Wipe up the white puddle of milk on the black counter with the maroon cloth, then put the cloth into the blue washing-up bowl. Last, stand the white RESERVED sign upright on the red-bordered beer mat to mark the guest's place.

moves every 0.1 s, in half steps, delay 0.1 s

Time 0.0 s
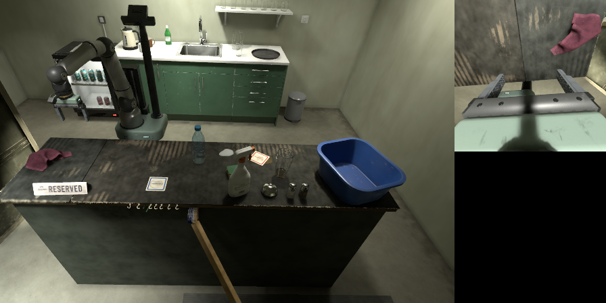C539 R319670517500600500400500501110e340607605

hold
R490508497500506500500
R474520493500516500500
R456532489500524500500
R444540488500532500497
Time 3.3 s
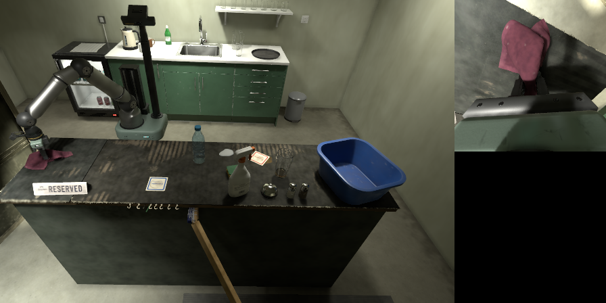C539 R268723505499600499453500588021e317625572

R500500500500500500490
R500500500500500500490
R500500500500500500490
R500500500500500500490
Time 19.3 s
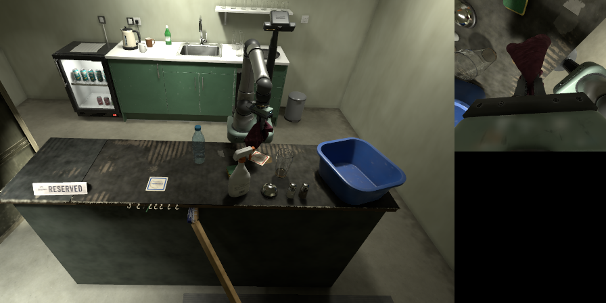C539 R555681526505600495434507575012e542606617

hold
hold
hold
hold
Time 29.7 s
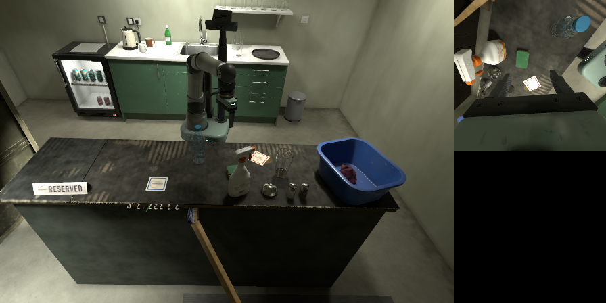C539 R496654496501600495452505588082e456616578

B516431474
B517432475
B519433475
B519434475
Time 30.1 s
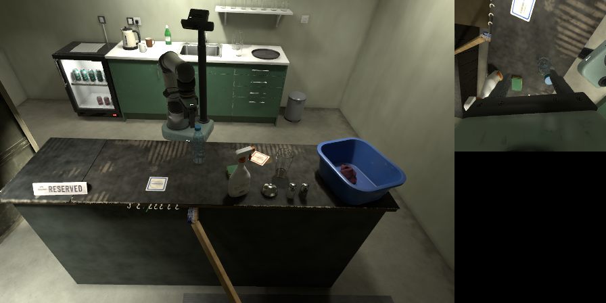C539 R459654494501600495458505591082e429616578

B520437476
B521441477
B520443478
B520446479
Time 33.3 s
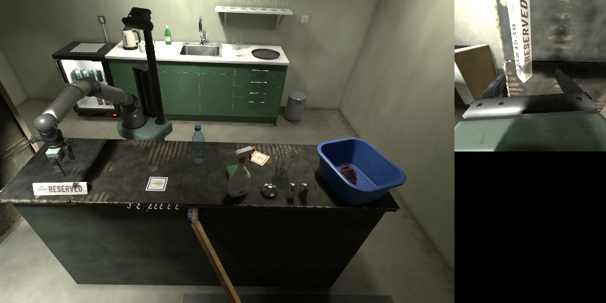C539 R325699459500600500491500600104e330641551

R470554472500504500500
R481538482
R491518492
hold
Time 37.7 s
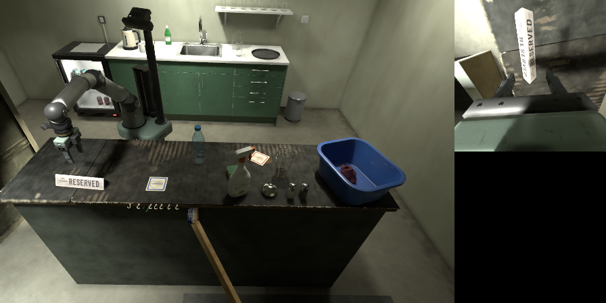C539 R337688466500600500509500600078e336633557

R497576487
R497588490500502500500
R498578494
R498556497
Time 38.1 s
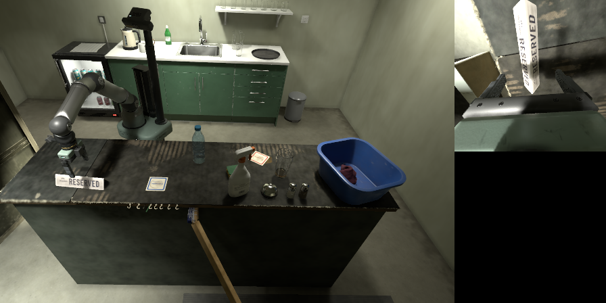C539 R336705464500600500510500600106e335636554

R500530500
hold
hold
hold
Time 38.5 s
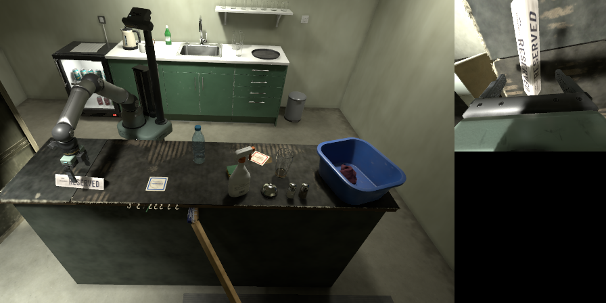C539 R336710464500600500510500600106e335637553

hold
R483516501
R470534501
R477552500
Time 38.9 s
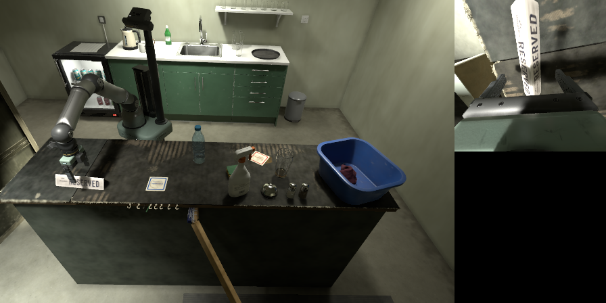C539 R333714464500600500510500600106e333638553

R493560501
R498556501
R498546501
R500534500
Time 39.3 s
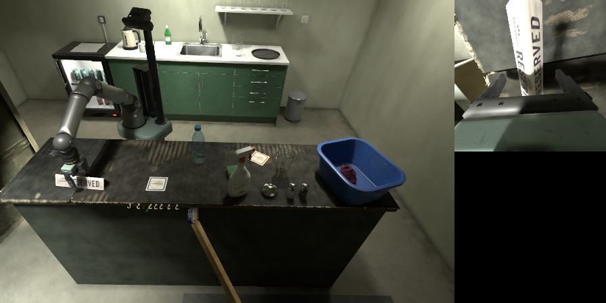C539 R332725464500600500509500600106e332640551

R500524500
R500512500
R500504500
hold
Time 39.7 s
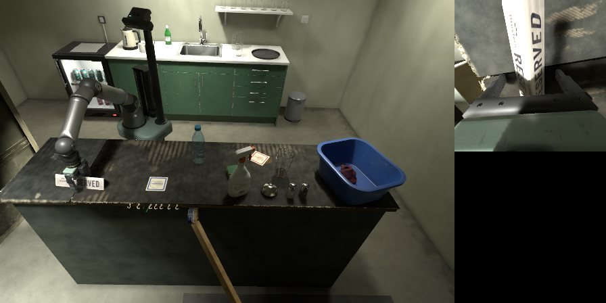C539 R332729464500600500510500600106e332641550

hold
R500504500500500500460
R500504500500500500460
R500504500500500500460
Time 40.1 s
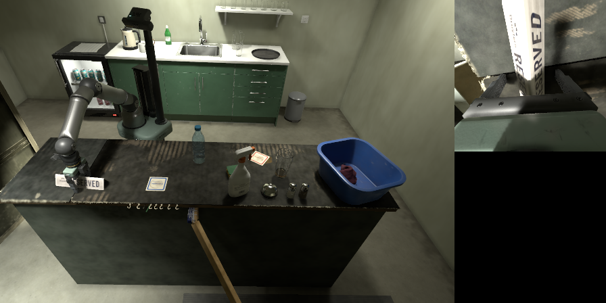C539 R332729464500600500510500600089e332642550

R500504500500500500482
hold
hold
R503490500
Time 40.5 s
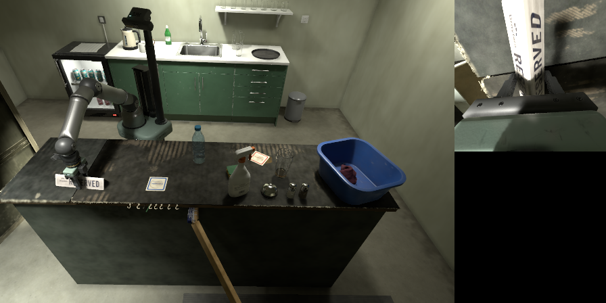C539 R332729464500600500509500600059e332642550

R508462504500502500496
R519430508e506476521
R533408512e511468527
R541404516
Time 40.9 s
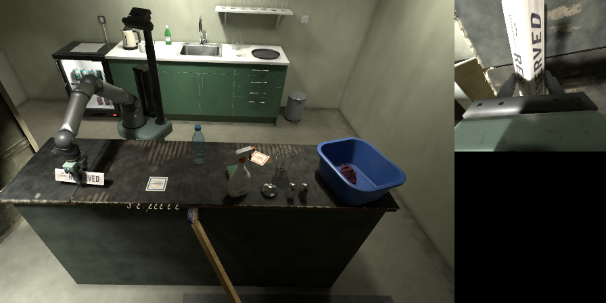C539 R335718466500600500510500599059e333639553

R547402521502502499500
R549404523
R550404521500502500500
R553406522500502500500
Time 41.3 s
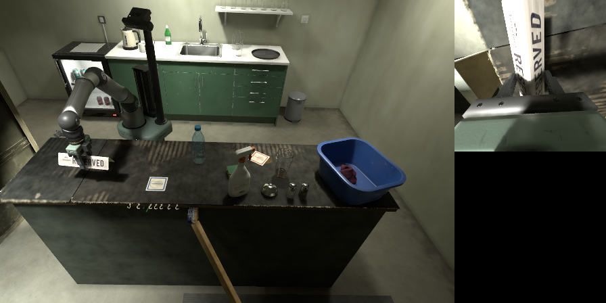C539 R347694471500600500512500599059e340629561

R553406522
R551408523501502502500
R551406523
R553410522500502500500
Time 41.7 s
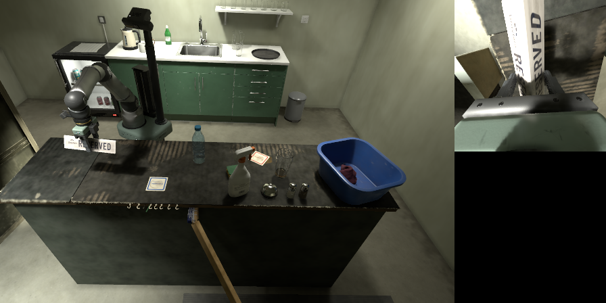C539 R359673476499600500513500599059e346626564

R553414522
R543428519
R531448514
R518470506502502499500
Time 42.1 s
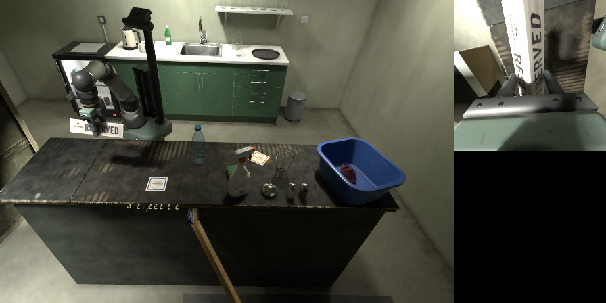C539 R368657480500600500514500599059e351626564

R508488504
R500500500500500500500
hold
R500500500
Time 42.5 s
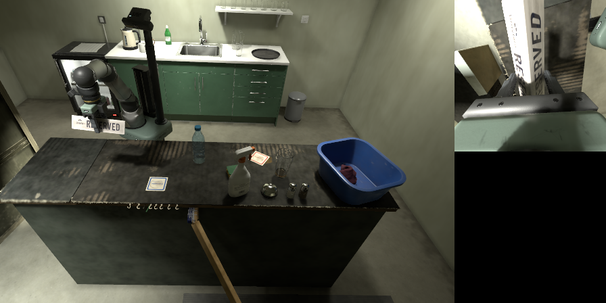C539 R369655480500600500514500599059e352627563

B499502502
B495508507
B491517514
B487527522
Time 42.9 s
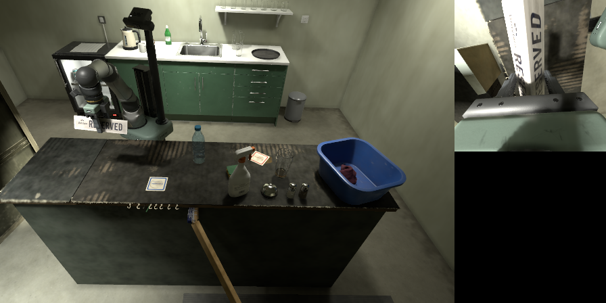C539 R377655481500600500512500599059e357627563

B482535529
B479543535
B478550540
B478555544
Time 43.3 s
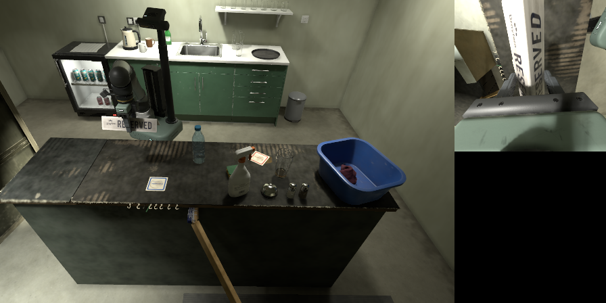C539 R407655483500600500503500600059e376627564

B479559546
B480562547
B481562548
B484561547
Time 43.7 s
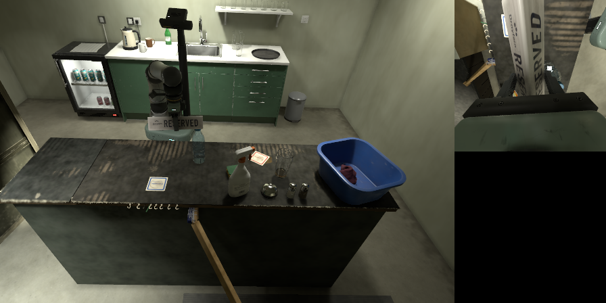C539 R463655490500600500487500599059e424627565

B488559544
B491554540
B494547536
B496540530
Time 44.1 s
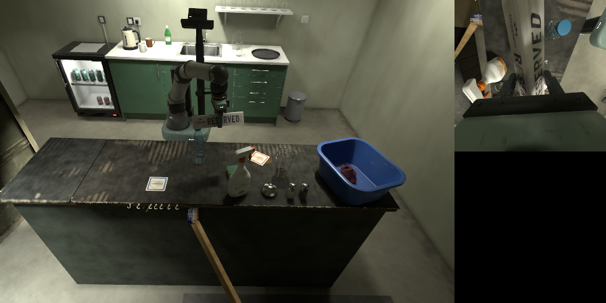C539 R506655498500600500474500597059e457627568

B497531524
B499522517
B500512509
hold
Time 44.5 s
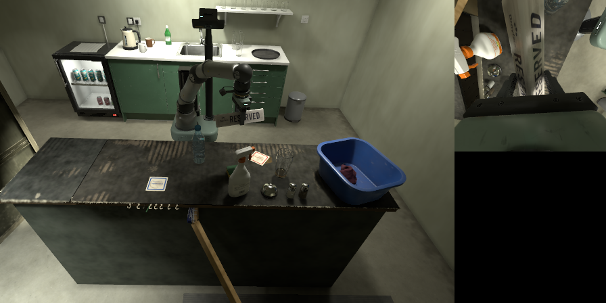C539 R523655502500600500469500595059e470627569

hold
hold
hold
hold
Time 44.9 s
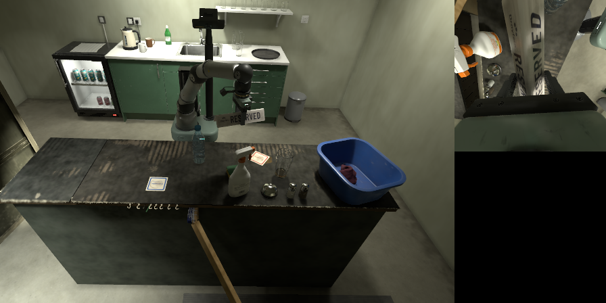C539 R523655502500600500469500595059e470627569

hold
R519518511500502500500
R539538520500506500500
R556556529500510500500
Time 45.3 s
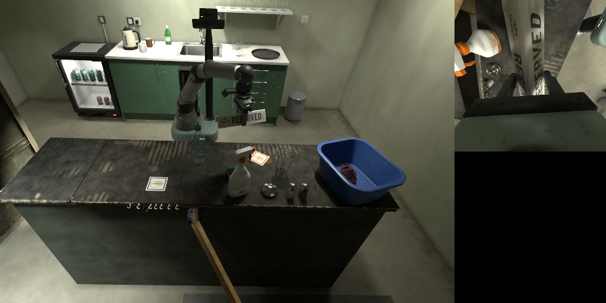C539 R528659505500600500471500596059e472626571

R563568531500510500500
R565576533500510500500
R562580533499512498500
R558584531499512498500
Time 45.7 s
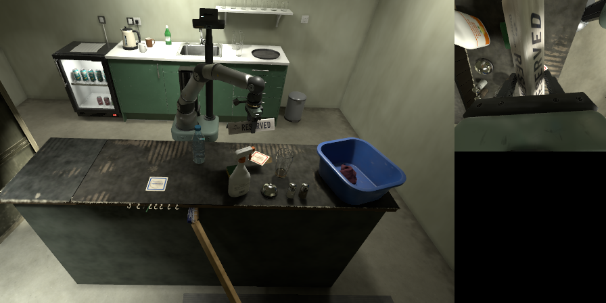C539 R540674511499600500478500598059e475626573

R554586529500512500500
R548592525500512500500
R542596520500510500500
R534598517500510500500
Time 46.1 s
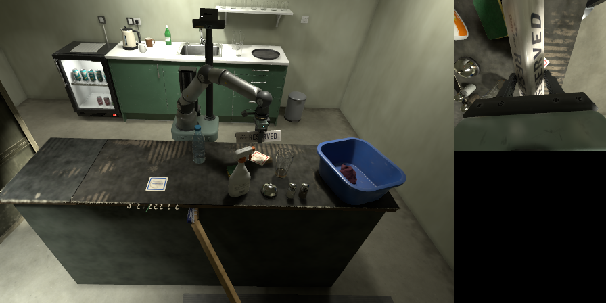C539 R552694517499600500488500599059e481628574

R527600514499512498500
R517596509499512498500e514520486
R511592507502510499500
R504574502
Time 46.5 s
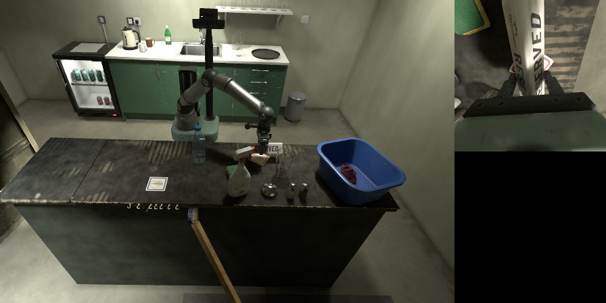C539 R557719520500600500497500600059e487635570

R501552502500502500500
R500534500
R500522500
R498510501
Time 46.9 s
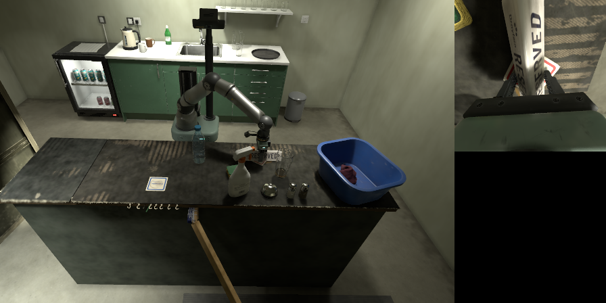C539 R557728520500600500498500600059e488637569

R500502500
R500500500500500500500
hold
R500502500500500500519
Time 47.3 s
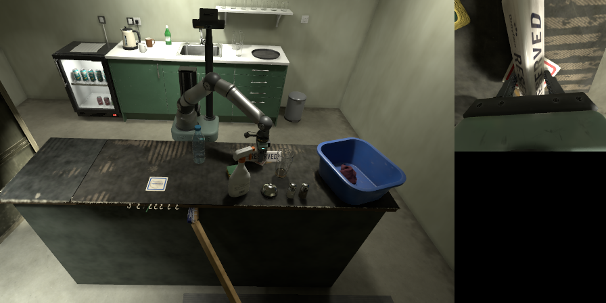C539 R557728520500600500498500600059e488637569

hold
hold
hold
R499496498
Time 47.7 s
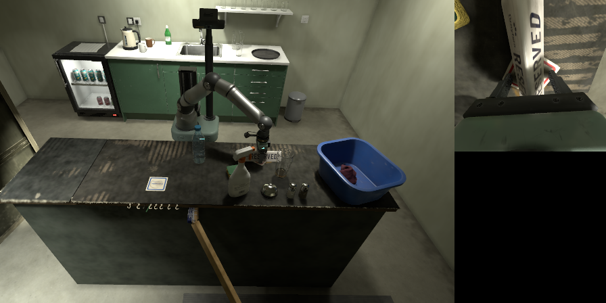C539 R557728520500600500498500600078e488637569

R499474498
R500448500500500500506
R501428502
R498418501500500500522
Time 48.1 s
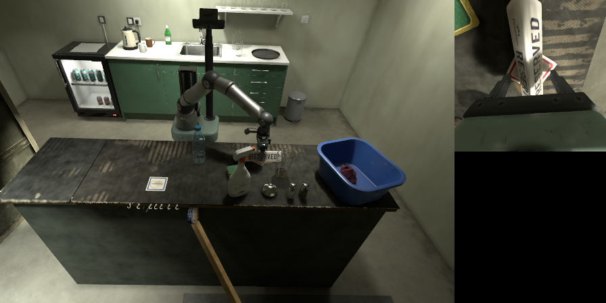C539 R557720520500600500498500600084e487635570

R486410511
R475408523500500500504
R465418536
R460432540
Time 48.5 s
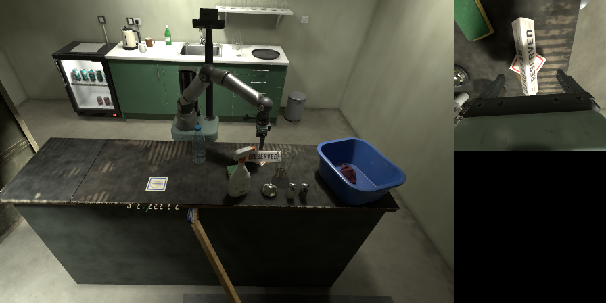C539 R552699525500600500498500600110e480625578

R465450533
R476470524
R487488513
hold
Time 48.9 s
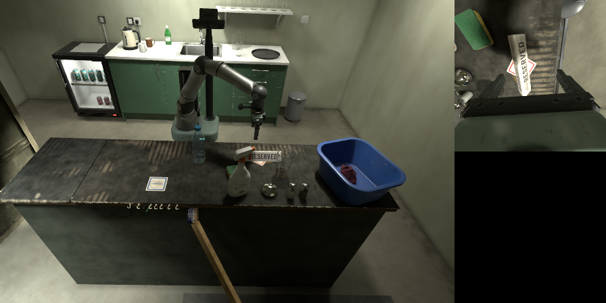C539 R546691530500600500498500600110e474620584

hold
R502500499
hold
hold
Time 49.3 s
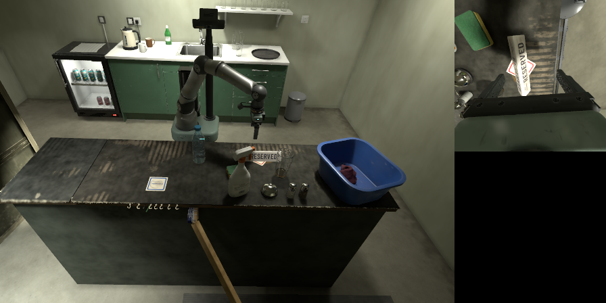C539 R546691530500600500498500600110e474620584

hold
hold
hold
hold
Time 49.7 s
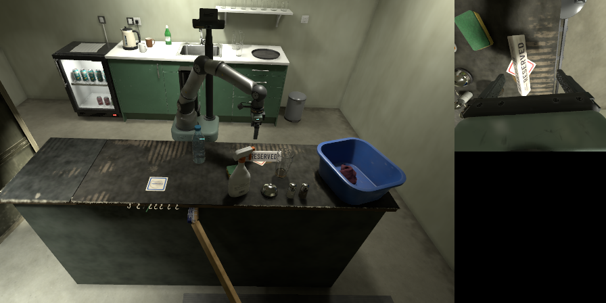C539 R546691530500600500498500600110e475620584

hold
hold
hold
hold
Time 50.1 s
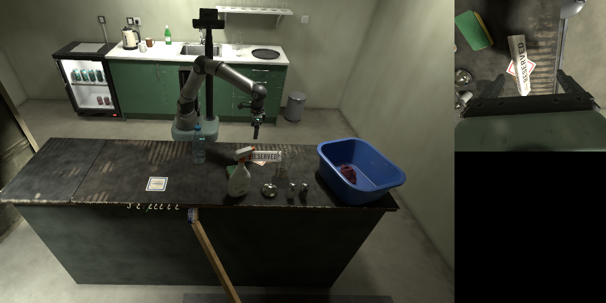C539 R546691530500600500498500600110e475620584

hold
hold
hold
hold
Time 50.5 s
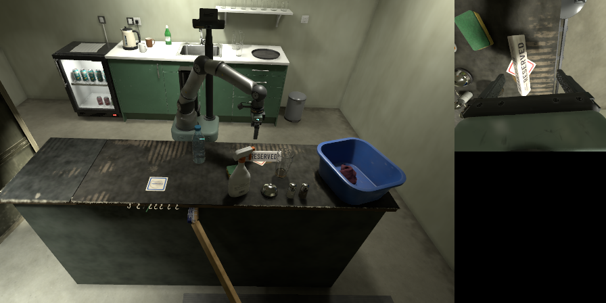C539 R546691530500600500498500600110e475620584

done
